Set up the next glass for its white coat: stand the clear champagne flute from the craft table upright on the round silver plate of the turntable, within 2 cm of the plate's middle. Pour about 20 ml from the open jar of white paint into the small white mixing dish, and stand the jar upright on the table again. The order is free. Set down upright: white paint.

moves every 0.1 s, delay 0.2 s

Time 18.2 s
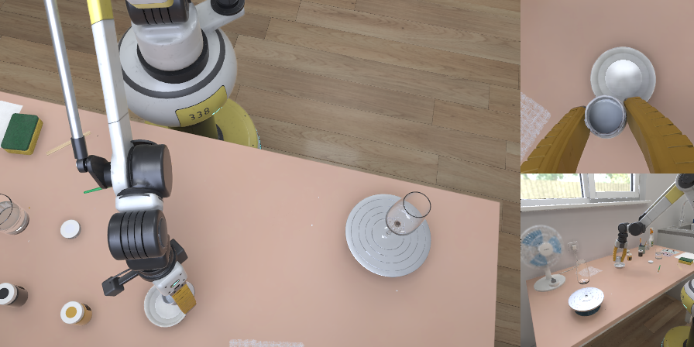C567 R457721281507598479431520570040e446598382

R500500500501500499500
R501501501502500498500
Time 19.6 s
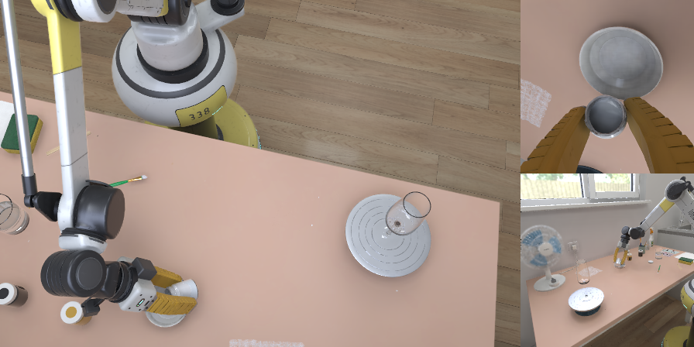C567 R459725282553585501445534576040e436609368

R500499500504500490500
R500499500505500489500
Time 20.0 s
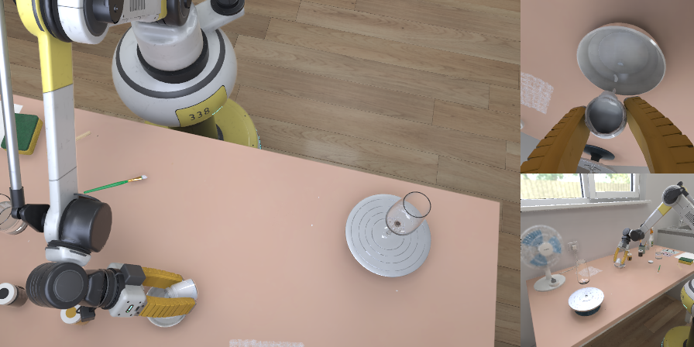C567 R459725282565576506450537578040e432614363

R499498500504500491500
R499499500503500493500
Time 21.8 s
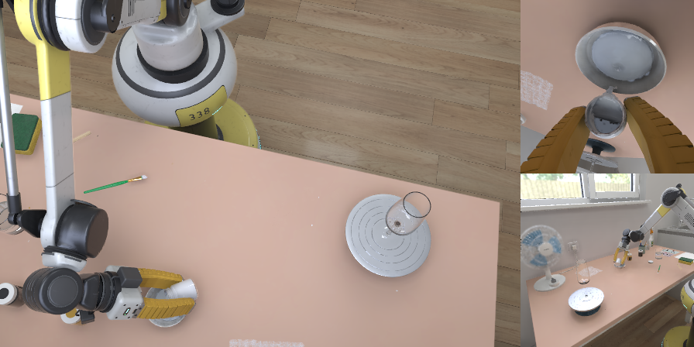C567 R459725282565575507450536578040e431616361

R499499500492500517500
R499497500492500517500
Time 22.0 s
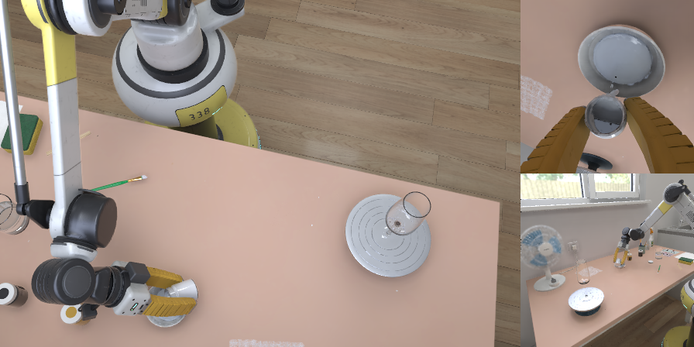C567 R459725282556583502446535577040e433612365

R499495500492500517500
R499494500493500516500
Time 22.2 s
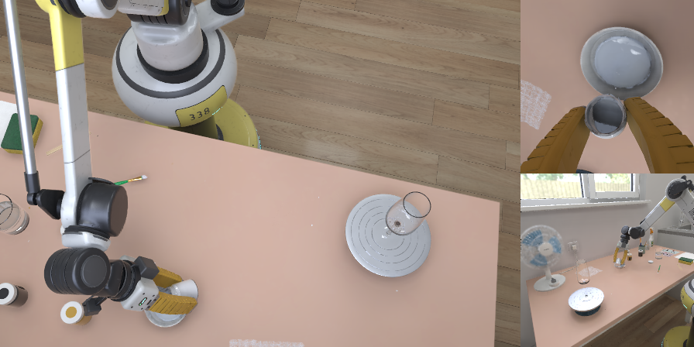C567 R459725282545589497442532575040e437608369

R498494499493500515500
R498494499494500513500
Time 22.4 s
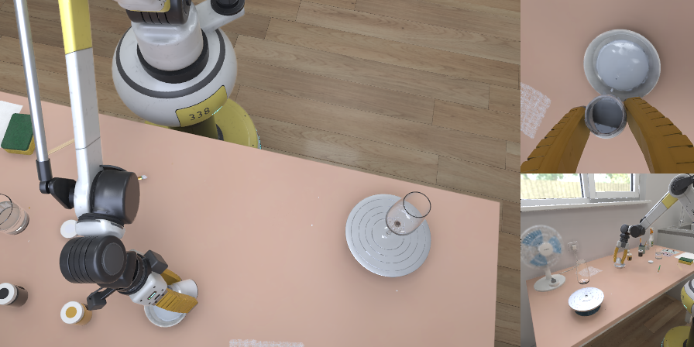C567 R459724282534594492438529573040e440604373

R499496499496500510500
R499498500497500506500
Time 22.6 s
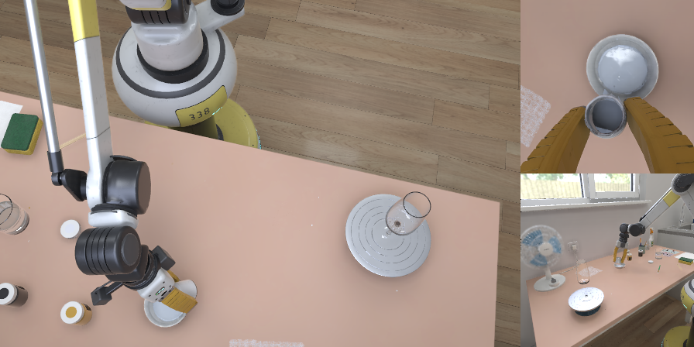C567 R458723281524596487435526571040e442602377

hold
R500499500
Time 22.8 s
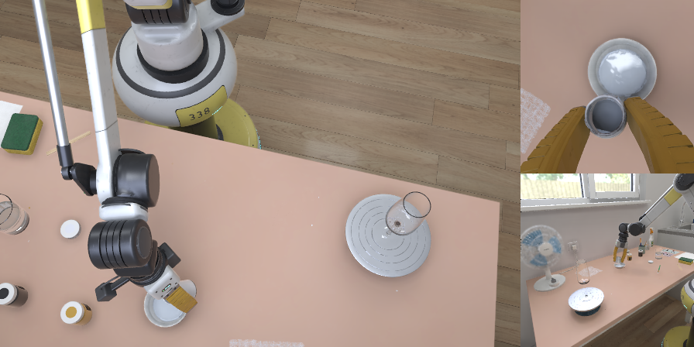C567 R458722281518597485433523571040e444600379

hold
hold
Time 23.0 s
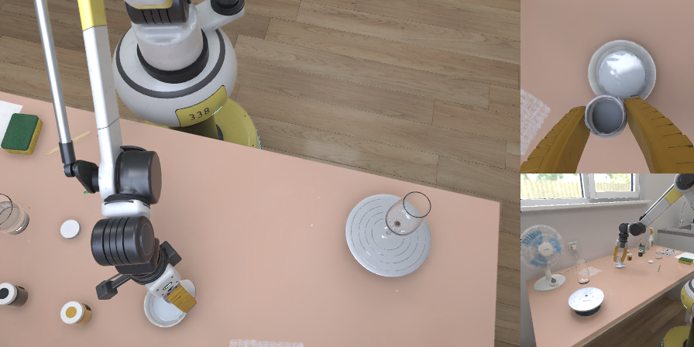C567 R458722281517597484433523571040e444600380

hold
R500500501
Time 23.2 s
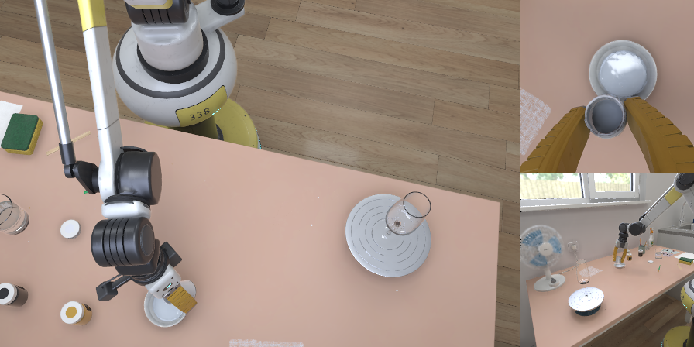C567 R458722281517597484433523571040e444600380

R500501502500500501500
R499501505498499504500
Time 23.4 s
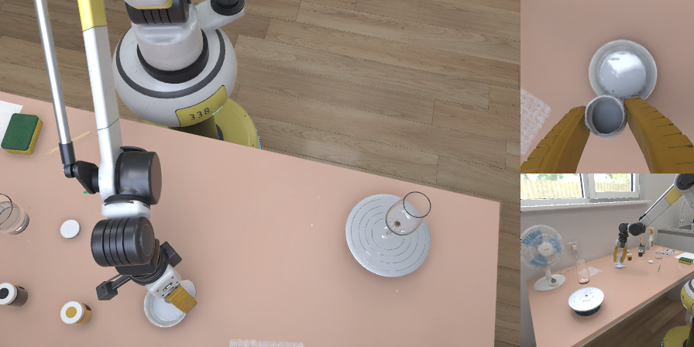C567 R458722281517597484433523571040e444600380

R499502509497498506500
R499503515495498510500
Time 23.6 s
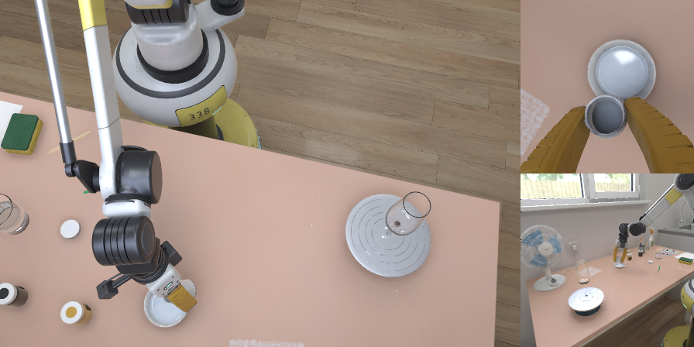C567 R458722282516597484433523570040e445600380

R498504519493497513500
R497503522492497515500
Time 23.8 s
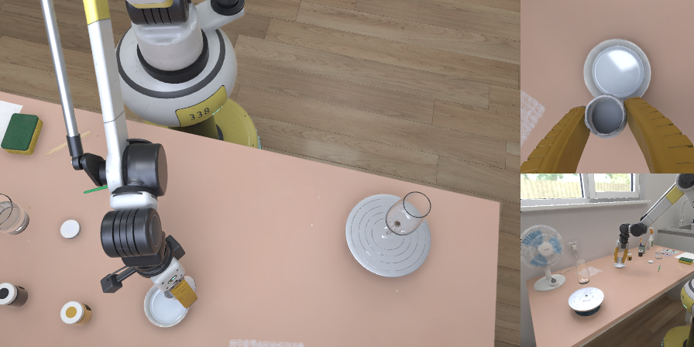C567 R458722284511598481430521569040e445598382

R496503522493497515500
R497504522493496515500
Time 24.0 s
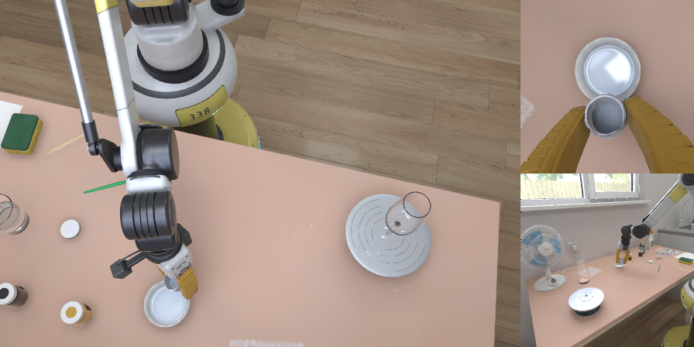C567 R457723289501597475427518566040e447596385

R498505522492496515500
R498508521492496514500
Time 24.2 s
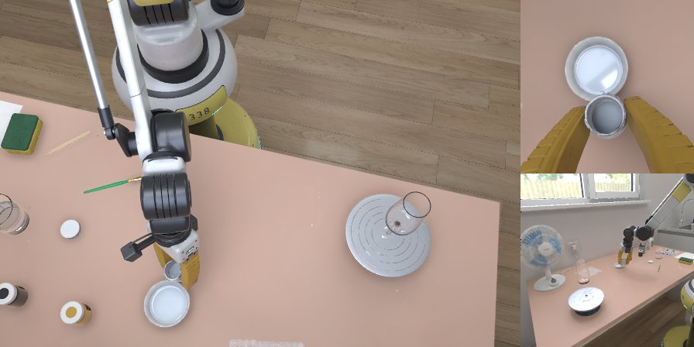C567 R456724293491595470424513563040e449595389

R498513519493496514500
R498516515495498511500
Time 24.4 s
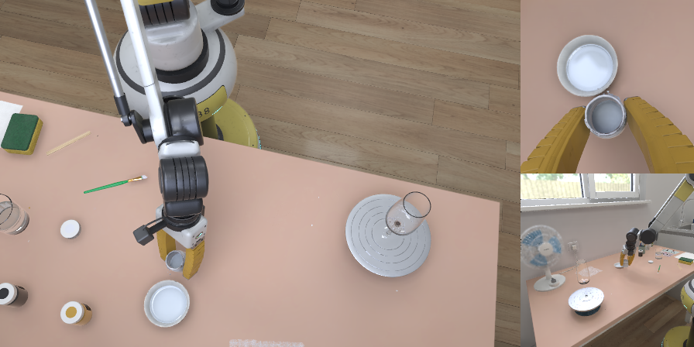C567 R456725298482591463420509560040e451594392

R498518511497499508500
R499516508498499505500
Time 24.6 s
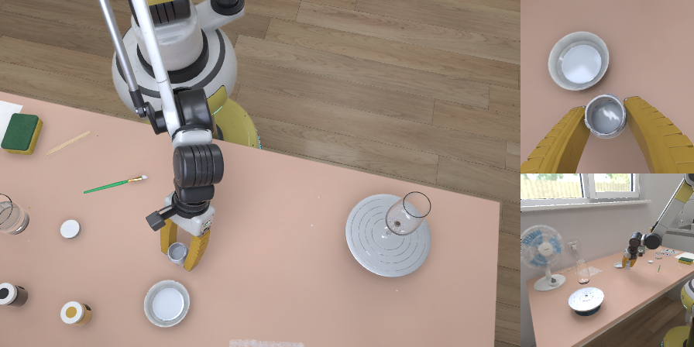C567 R455728302474587458418504557040e454594391

R500511504
R500506502500500501500
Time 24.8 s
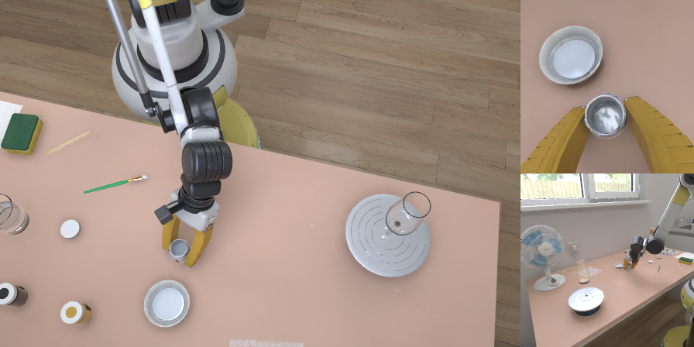C567 R455732304470584455417501556040e456596387

R500503501
R500501500501500500504
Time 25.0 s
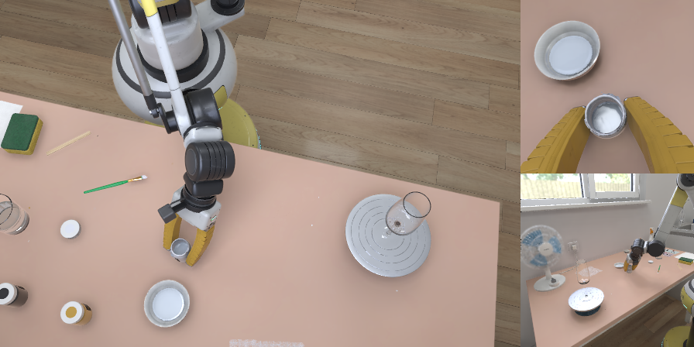C567 R455734305469584455417500556040e458598385

hold
hold
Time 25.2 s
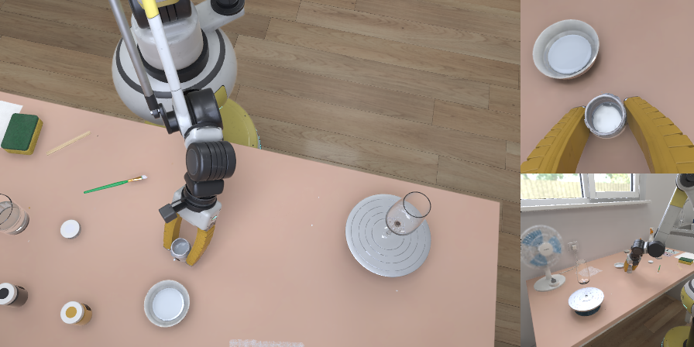C567 R455734305469584455417500556040e458598384

hold
hold
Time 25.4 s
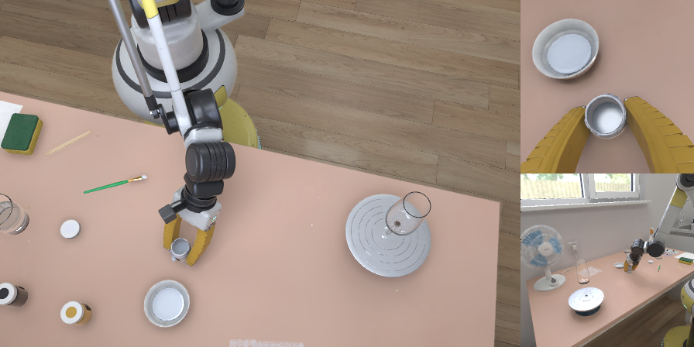C567 R455735305469584455417500556040e458598384

hold
hold
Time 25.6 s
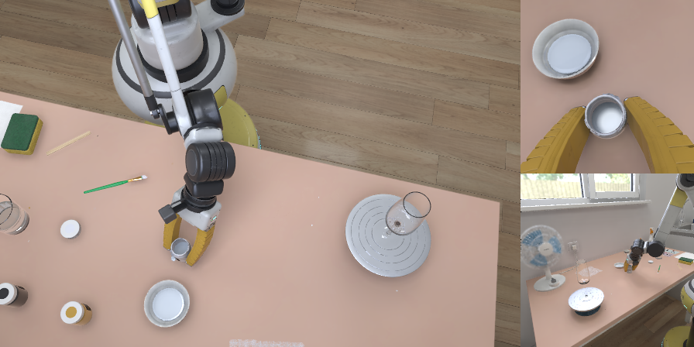C567 R455735305469584455417500556040e458598384

hold
R500501499500500500538
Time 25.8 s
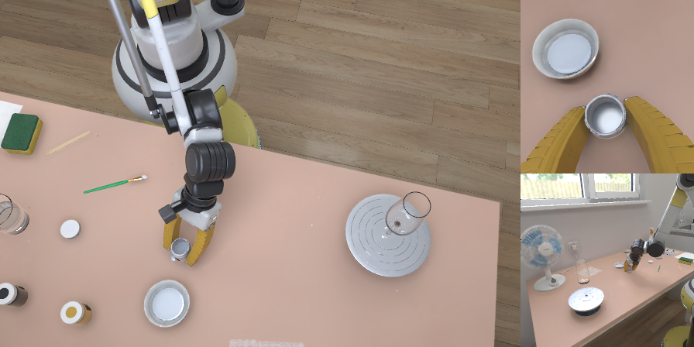C567 R455735305469584455417500556041e458598384

hold
hold
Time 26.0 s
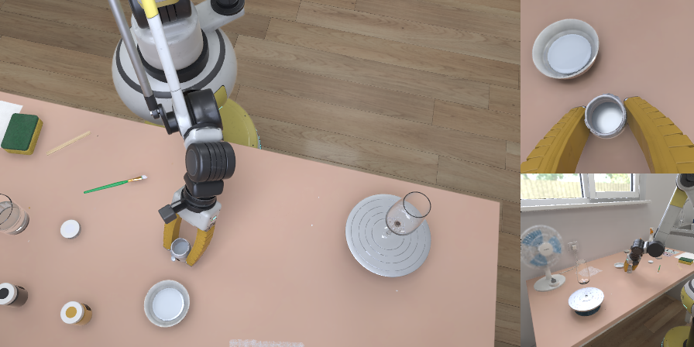C567 R455735305469584455417500556045e458598384

hold
hold
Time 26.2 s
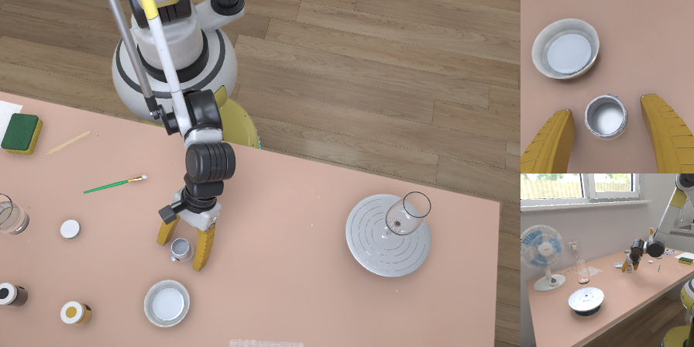C567 R455735305469584455417500556077e458599384

R501499501
R501497502
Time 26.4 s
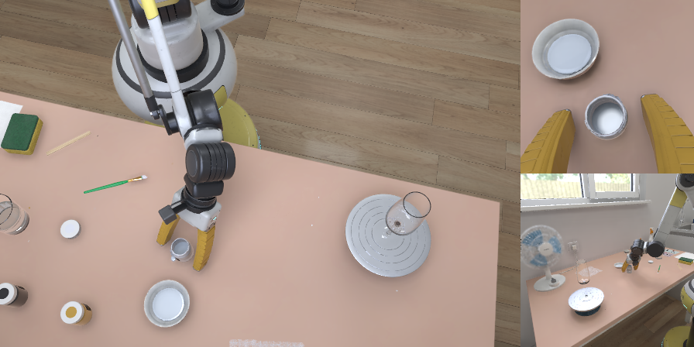C567 R455735305469584455417500556077e458599384

R503492504
R505486507
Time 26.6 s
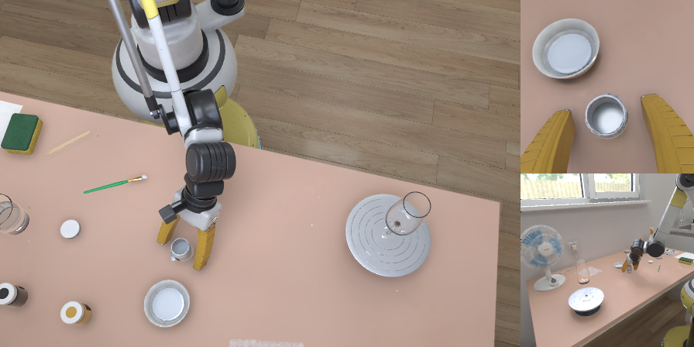C567 R455734305469584455417500556077e458598384

R508478512
R510471515
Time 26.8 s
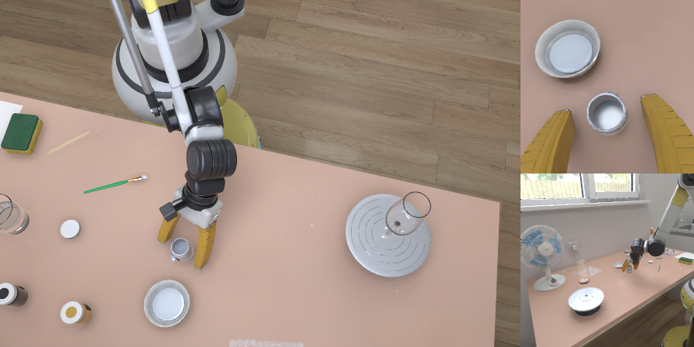C567 R456732306469584455417500556077e458597386

R512468518
R512469517
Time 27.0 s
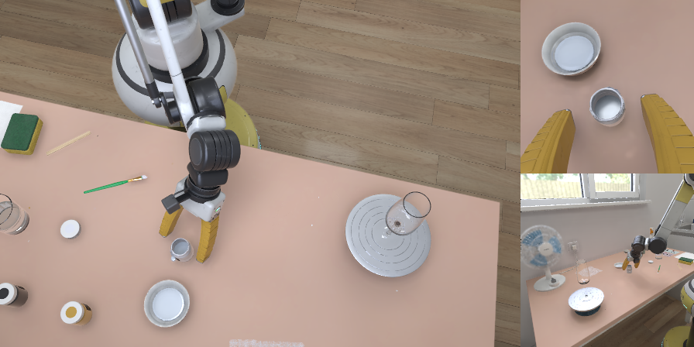C567 R458727309469584455417500556077e457594392

R510474515
R507479512
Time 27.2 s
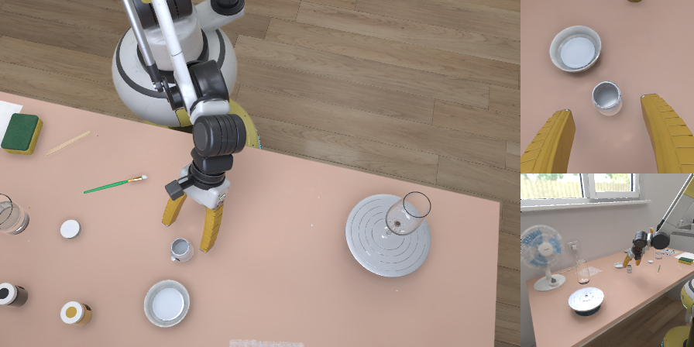C567 R460720313469584455417499556077e455590401

R504487507
R502494503
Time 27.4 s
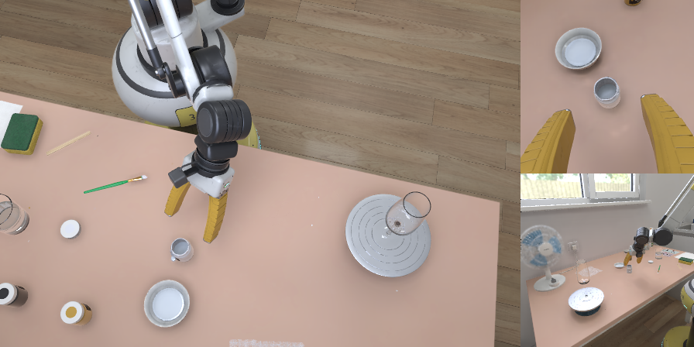C567 R462715316469584455417500556077e453588409

R501498501
hold
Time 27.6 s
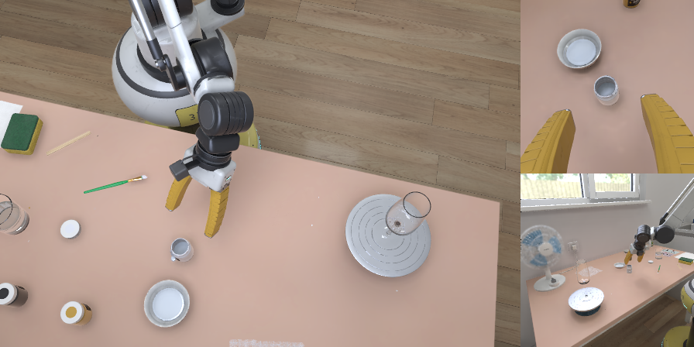C567 R463712317469584455417500556077e451587413

hold
hold
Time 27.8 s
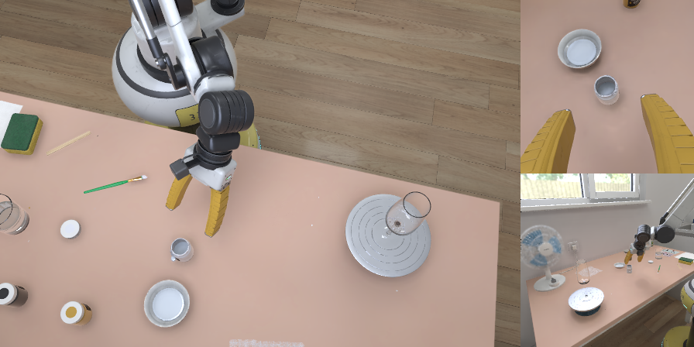C567 R463712317469584455417500556077e451587414

hold
hold
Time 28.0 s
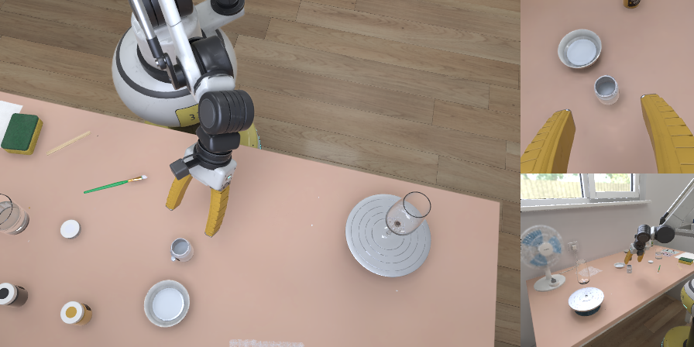C567 R463712317469584455417500556077e451587414

hold
hold
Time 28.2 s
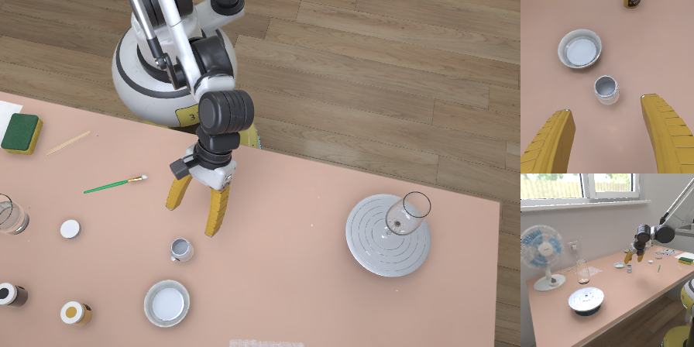C567 R463712317469584455417500556077e451587414

hold
hold
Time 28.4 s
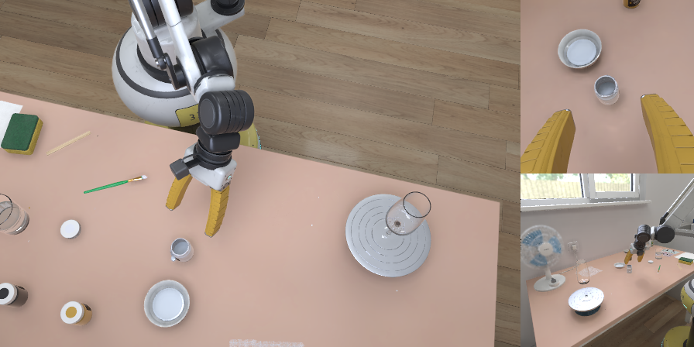C567 R463712317469584455417500556077e451587414

hold
hold
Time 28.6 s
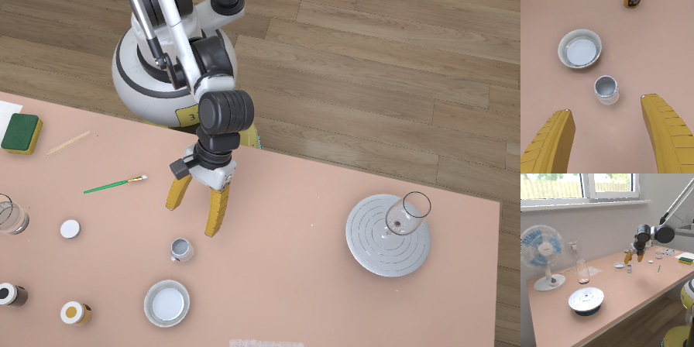C567 R463712317469584455417500556077e451587414

hold
hold
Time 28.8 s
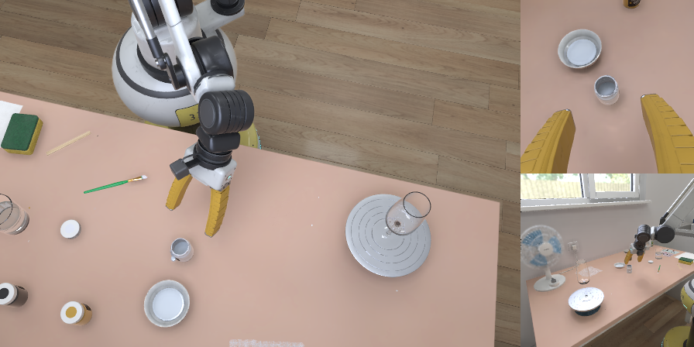C567 R463712317469584455417500556077e451587414

hold
hold
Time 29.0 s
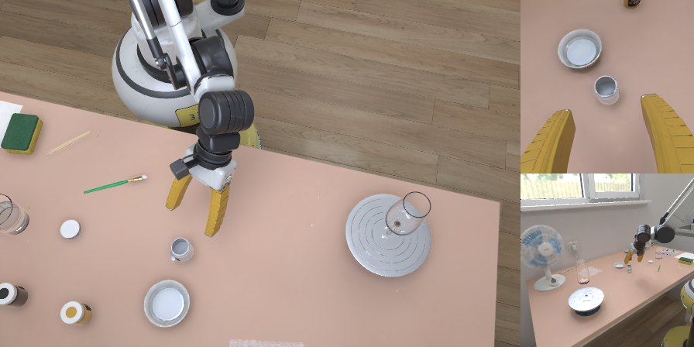C567 R463712317469584455417500556077e451587414

hold
hold
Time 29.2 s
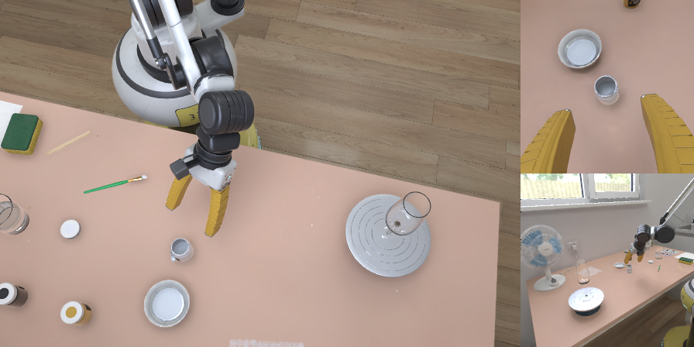C567 R463712317469584455417500556077e451587414

done
